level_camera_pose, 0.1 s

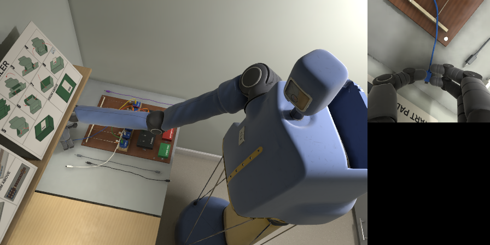R -481 1530 826, 3 100 9, 41 7 -91, 5, tips 0 -16 159, 15 12 160, -15 13 160. Base. Camera 1557, 10 83 55, 99 -12 0
R380883456503600509541507409005t500500500i500500500m500500500 B500500500

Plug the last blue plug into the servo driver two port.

R380880457498600509539509408000t500504498i500497498m500497498
